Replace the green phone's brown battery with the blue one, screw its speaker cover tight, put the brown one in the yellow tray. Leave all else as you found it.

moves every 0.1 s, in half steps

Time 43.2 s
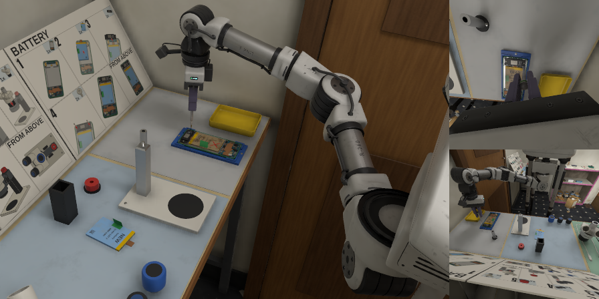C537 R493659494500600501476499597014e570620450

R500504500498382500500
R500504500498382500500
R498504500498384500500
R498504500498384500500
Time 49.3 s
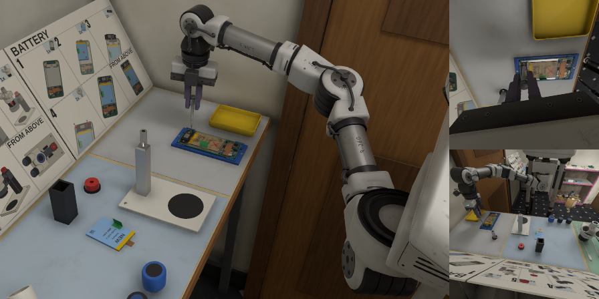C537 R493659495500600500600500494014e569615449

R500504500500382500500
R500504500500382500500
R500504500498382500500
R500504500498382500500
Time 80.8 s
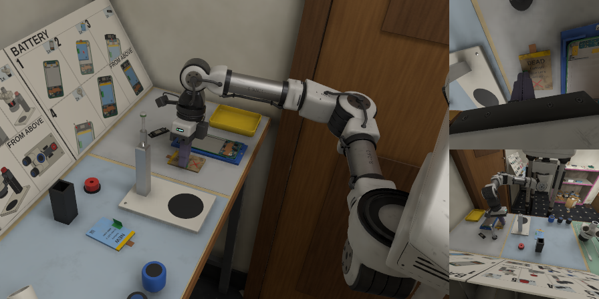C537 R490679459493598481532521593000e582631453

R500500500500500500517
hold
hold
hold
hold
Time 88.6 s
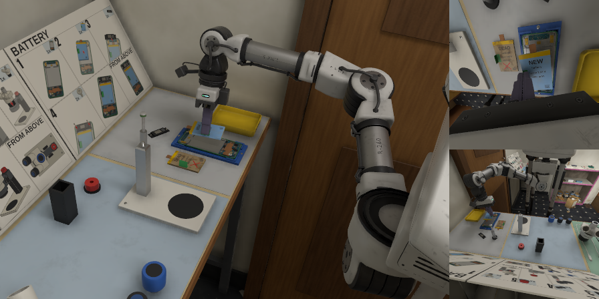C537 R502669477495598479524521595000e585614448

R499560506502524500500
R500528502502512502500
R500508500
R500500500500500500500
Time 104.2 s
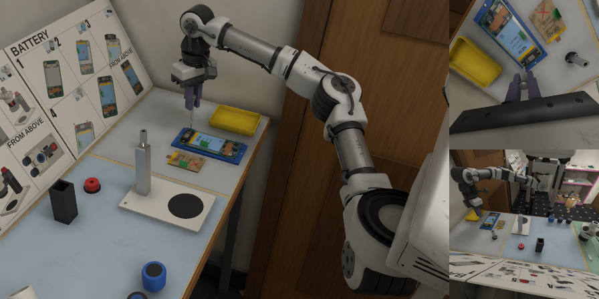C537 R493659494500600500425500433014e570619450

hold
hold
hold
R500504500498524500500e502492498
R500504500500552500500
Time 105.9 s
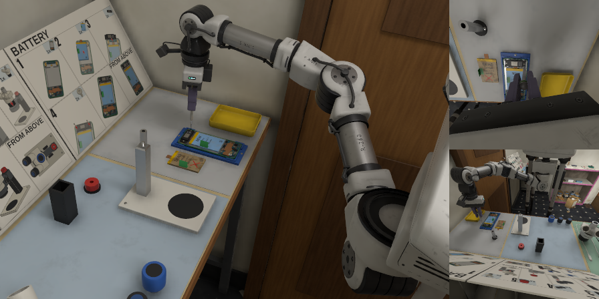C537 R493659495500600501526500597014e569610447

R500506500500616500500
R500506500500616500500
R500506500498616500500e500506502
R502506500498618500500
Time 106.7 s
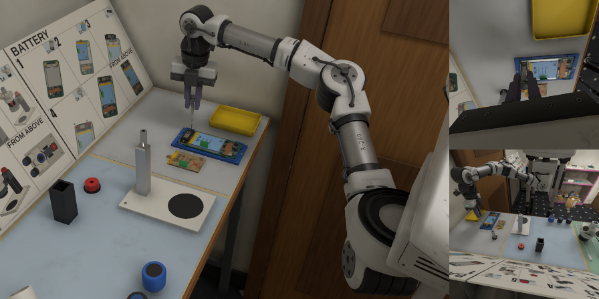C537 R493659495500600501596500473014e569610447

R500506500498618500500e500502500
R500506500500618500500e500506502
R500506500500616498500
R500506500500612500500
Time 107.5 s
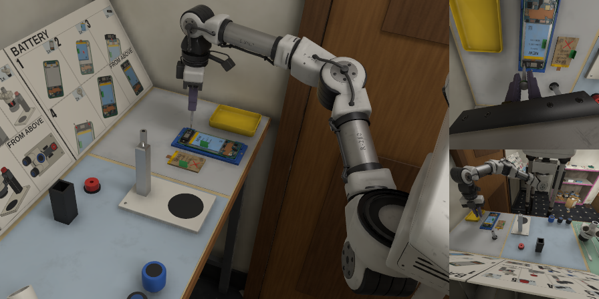C537 R493659494500600500496500400014e569608446

R500488500500478500500
R500494500500452500500
R500498500500422500500
R498500500500398500500
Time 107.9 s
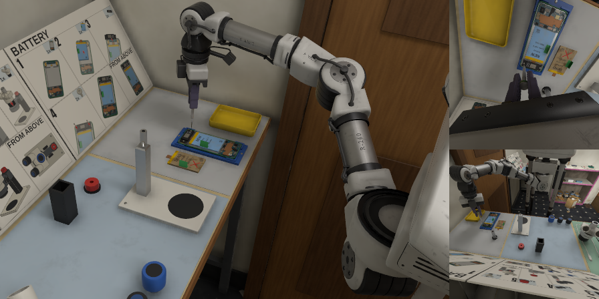C537 R493657495500600500528500404014e569609446

R500500500500386500500
R500500500500384500500
R500500500500384500500
R500500500500384500500
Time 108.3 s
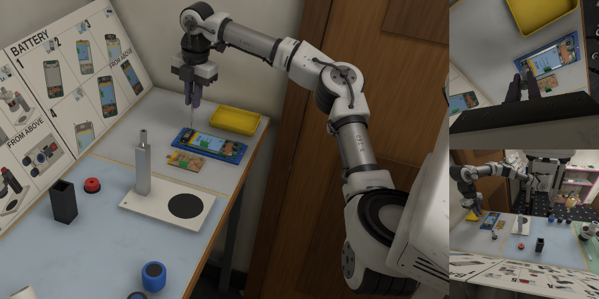C537 R493657494500600500590500457014e569612448

R500498500500384500500
R500500500500384500500
R500500500500384500500
R500500500500384500500
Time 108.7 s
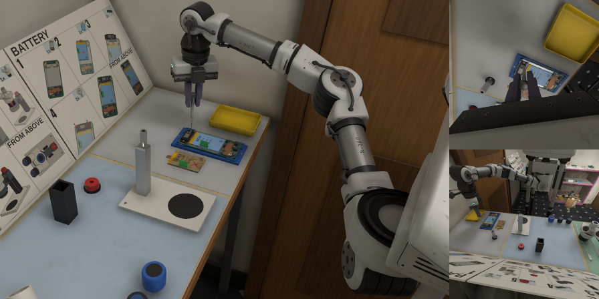C537 R493657495500600500592500540014e569615449

R500498500500386500500
R500500500500386500500e500504502
R500498500500384500500
R500498500500384500500
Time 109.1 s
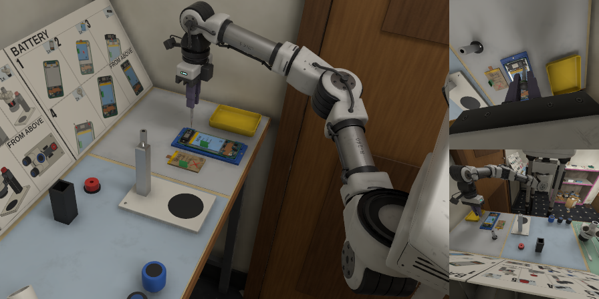C537 R493657494500600500521500598014e569617449

R500500500500384500500
R500500500500384500500
R500500500500384500500
R500500500500384500500
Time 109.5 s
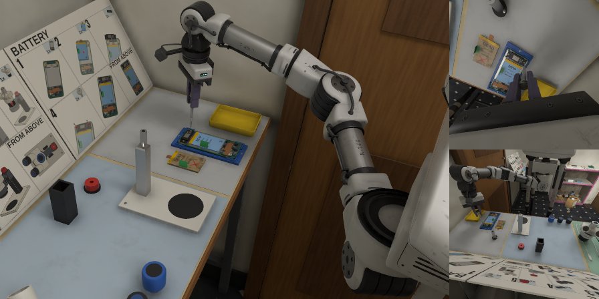C537 R493657494500600500449499586014e569618450

R500498500500384498500
R500498500500384498500
R498500500500384500500
R500500500498384500500
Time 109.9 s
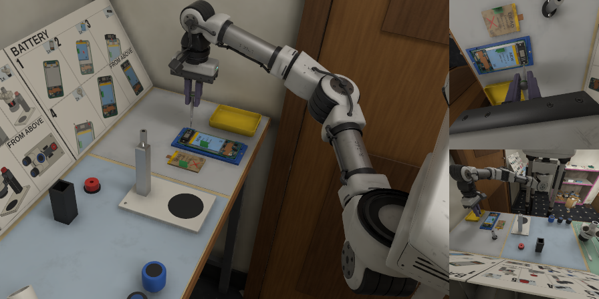C537 R493657495500600500402500519014e569620450

R500500500500384498500
R498498500500390500500
R500500498500410500500
R500500500500436500500
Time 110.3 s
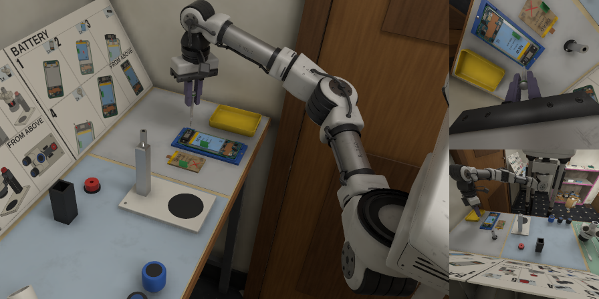C537 R493656494500600500417500445014e568622451

R500500500500466500500
hold
hold
hold
hold
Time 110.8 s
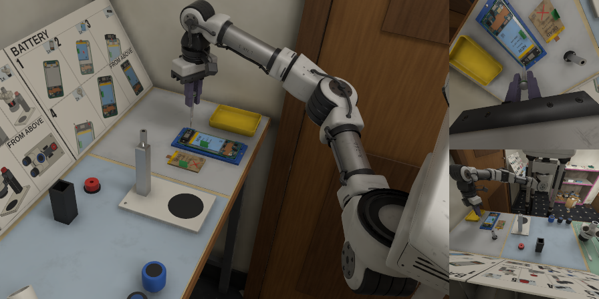C537 R493657495500600500426500433014e568622451

R500508500
R502514500
R502516502
R500512502500504500500
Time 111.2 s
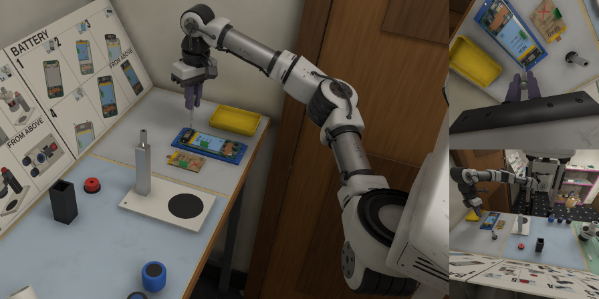C537 R493659495500600500425500433014e569623451

R500508500500524500500
R500504500500550500500
R500504500500580500500
R500504500500602500500
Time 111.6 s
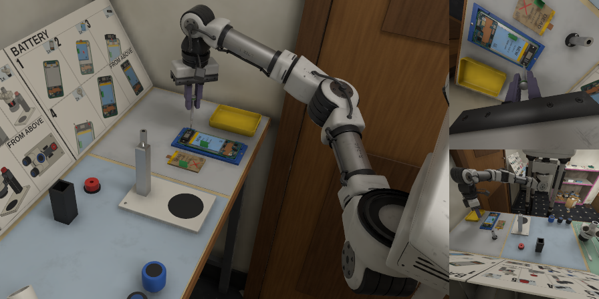C537 R493659495500600500404500471014e569623451

R500504500500614500500
R500504500500618500500
R500504500500618500500
R502504500500616500500
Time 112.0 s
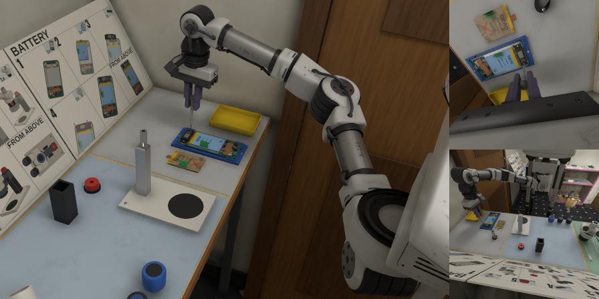C537 R493659494500600501415500552014e569621451

R502504500498616500500
R500504500498618500500
R500504498500618500500
R500504498500618498500
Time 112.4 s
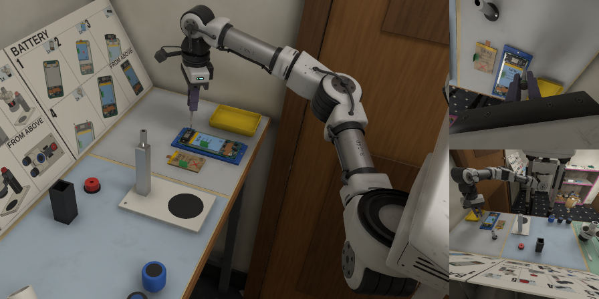C537 R493659494500600501493499600014e570618450

R500504500498618500500
R500504500498618500500
R500504500500616500500
R500504500500616498500
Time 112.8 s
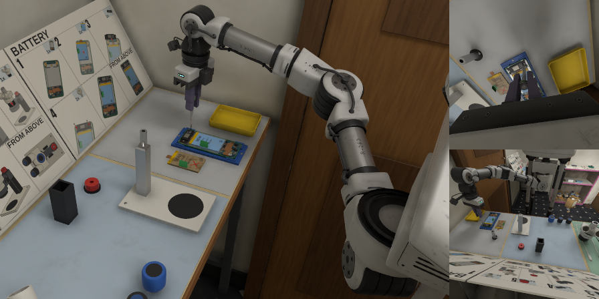C537 R493659494499600500562500578014e570617449

R500504500500618498500
R500506500500618500500
R502506500500618500500
R502506500498618500500
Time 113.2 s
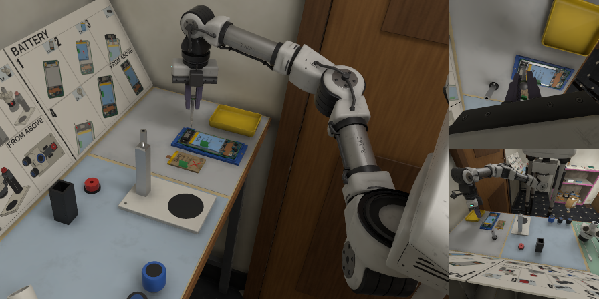C537 R493659494500600501600500504014e570614448

R500506500498618498500
R500506500500616498500
R500506500500616498500
R502506502500618500500
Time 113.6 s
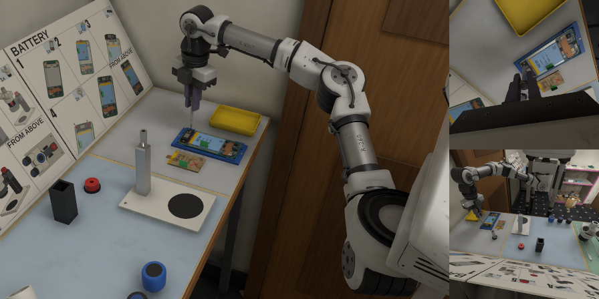C537 R493659494500600500569500428014e569611447

R502506500500618500500e500500502
R502506500500612498500
R502506500498590498500
R502504500498564500500
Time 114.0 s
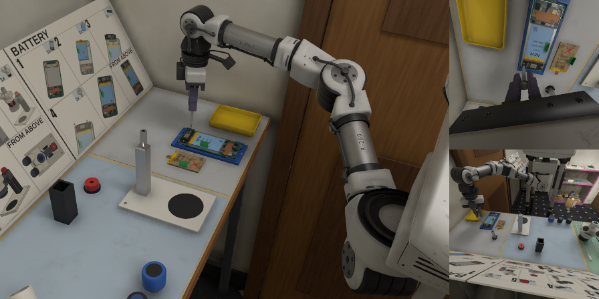C537 R493659494500600500505500400014e569610447

R500496500500534500500
R500490500500508498500
R500488500500478500500
R500494500500452500500
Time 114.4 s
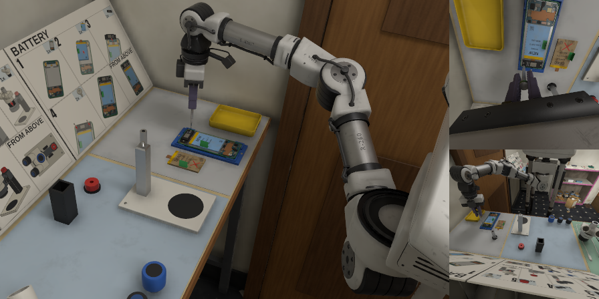C537 R493657494500600500513500401014e569609446

R500498500500420500500
R500500500500398500500
R500500500500388500500
R500500500500384500500
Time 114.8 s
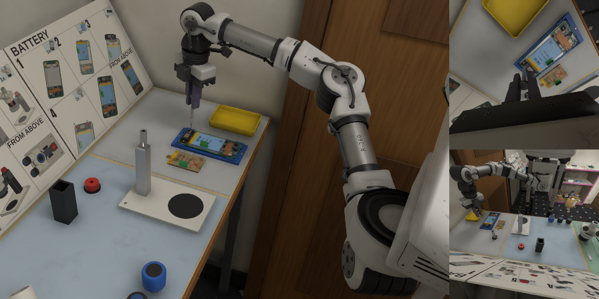C537 R493657494500600500573500431014e569611447

R500498500500384500500
R500498500500384500500
R500500500500384500500
R500500500500384500500
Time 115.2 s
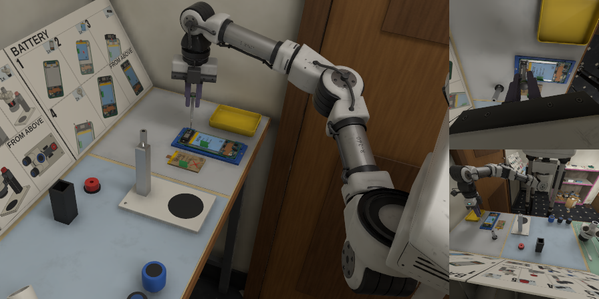C537 R493657494500600500600500509014e569614449

R500498500500384500500
R500500500500384500500
R500500500500384500500
R500500500500384500500
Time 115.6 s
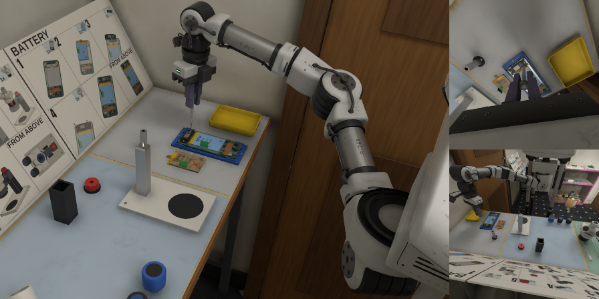C537 R493657494500600500559500581014e569617449

R500498500500384500500
R500500500500384500500
R500500500500384500500
R498500500500382500500
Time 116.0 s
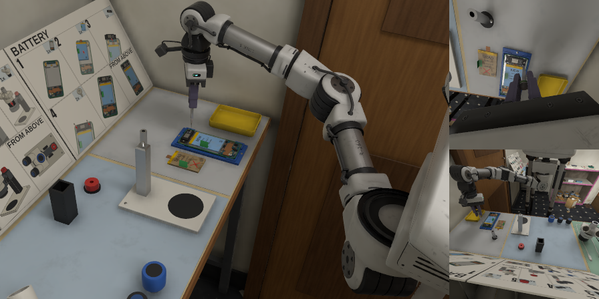C537 R493657494500600500478500597014e569619450

R500498500500382500500
R500500500500384500500
R500500500500384500500
R500500500500384498500
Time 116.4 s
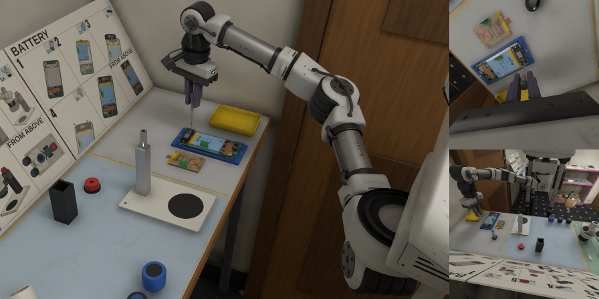C537 R493657494500600500412500547014e569621451

R500498500500384498500
R500498500500384500500
R500500500500384500500
R500500500500388500500
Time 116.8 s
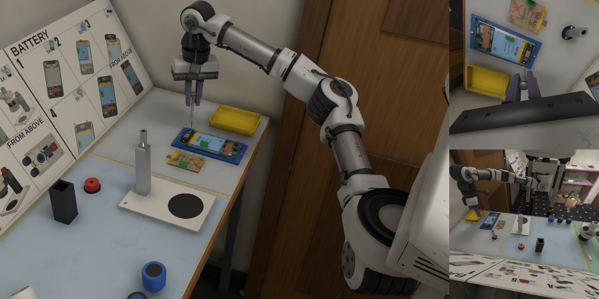C537 R493657494500600500406500465014e569622451

R498500500500410500500
R500498500500438500500
R500500500500468500500
R500500500500488500500
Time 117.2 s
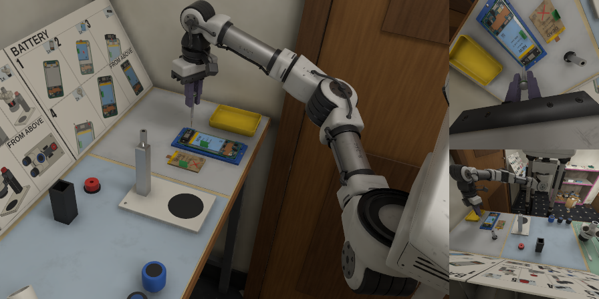C537 R493657494500600500427500432014e569623451

hold
hold
hold
R500506500
R500514500
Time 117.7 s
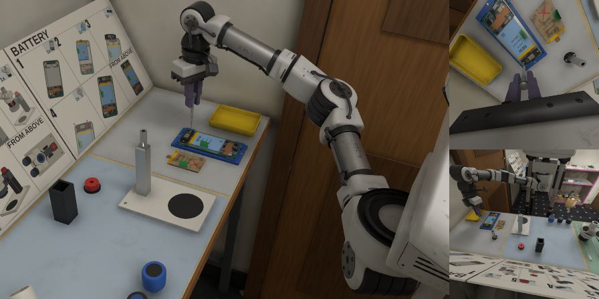C537 R493658494500600500427500432014e569623451

R500516500
R500512500500504500500
R500508500500524500500
R500504500500550500500
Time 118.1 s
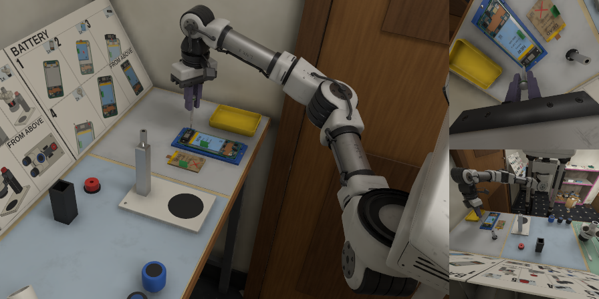C537 R493659494500600500419500441014e569624452

R500504500500580500500
R500504500498602500500
R500504500498614500500
R500504500498616500500
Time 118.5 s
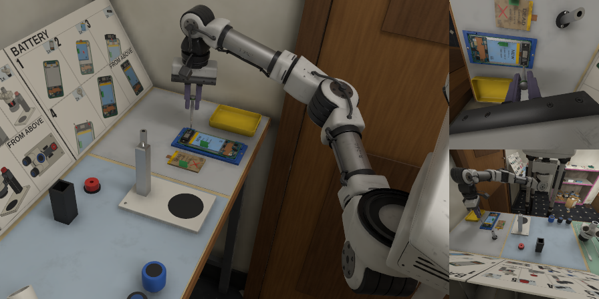C537 R493659495500600500401500511014e569623451

R500504500500616500500
R502504500500618500500
R502504500500618500500
R502504500498618500500
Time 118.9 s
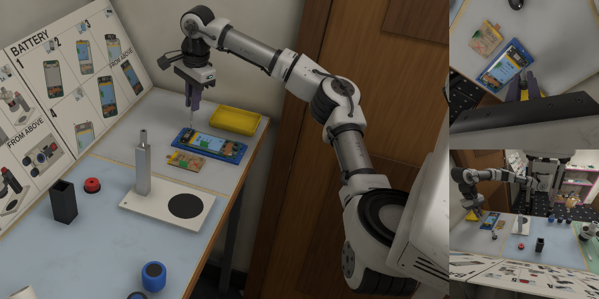C537 R493659495499600500451499587014e570621451

R500504500498616500500
R500504500500616500500
R500504500500618498500
R502504500500618500500
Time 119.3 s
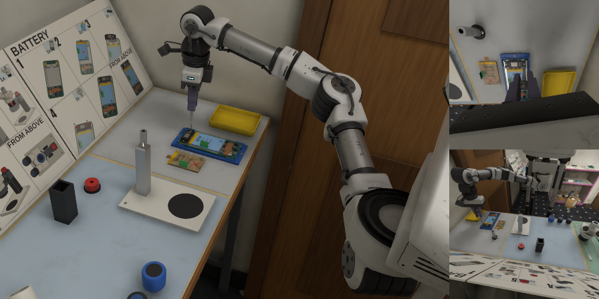C537 R493659495500600500523500597014e570619450

R502504500500618500500
R502504500498616500500
R500504500498616498500
R500504498500618498500
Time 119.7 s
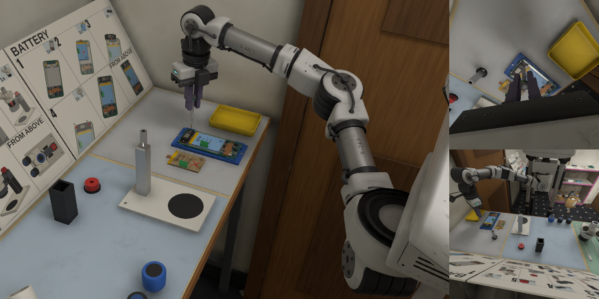C537 R493659495500600500588500547014e570617450

R500504498500618498500
R500504500500616500500
R500504500500616500500
R500504500500618500500
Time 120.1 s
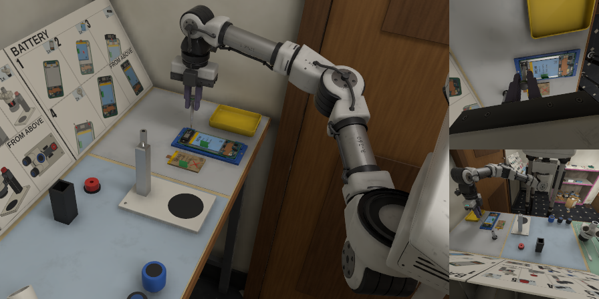C537 R493659494500600501594500465014e570614449

R500504500500618500500
R502504500498618500500
R502506500498616500500
R500506500500612498500
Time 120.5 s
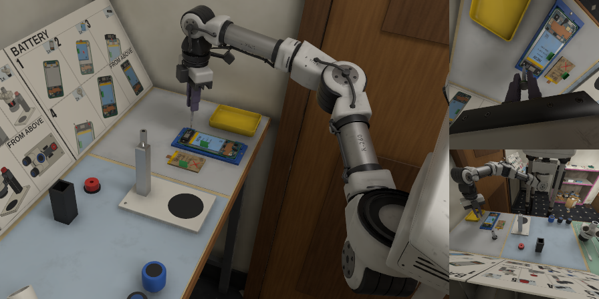C537 R493659494499600500536501407014e570611447

R500506500500590498500
R502504500500564498500
R502496500498534500500
R500490500498508500500
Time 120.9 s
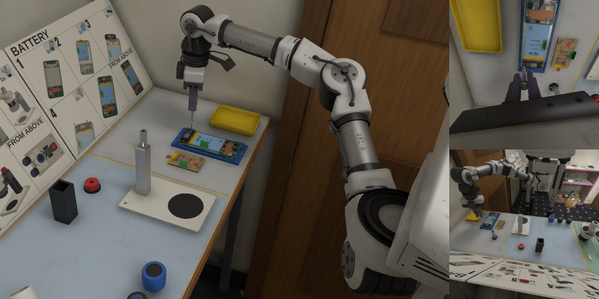C537 R493659494500600500498500400014e569609446

R500488500500478500500
R500494500500452500500
R500498500500422500500
R500500500500398500500
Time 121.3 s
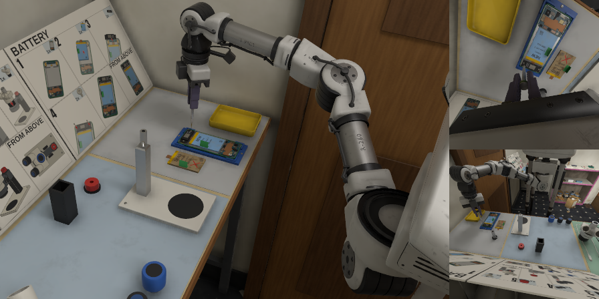C537 R493657494500600500540500408014e569610447

R500500500500386500500
R500500500500384500500
R500500500500384500500
R500498500502384500500
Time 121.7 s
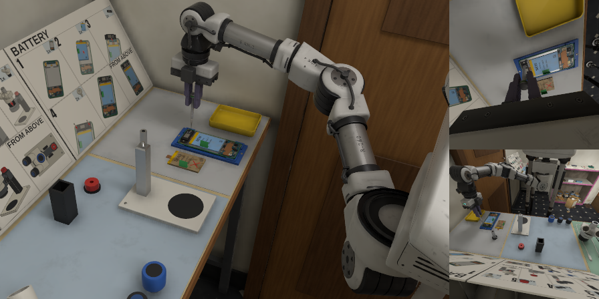C537 R493657494500600500595500469014e569613448

R500498500500384500500
R500498500500384500500
R498500502500384500500
R500500500500384500500
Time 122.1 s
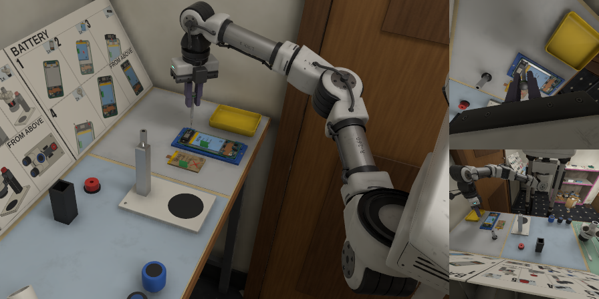C537 R493657494500600500580500560014e569616449

R500500500500386500500
R500498500500386500500
R500500500500384500500
R500500500500384500500
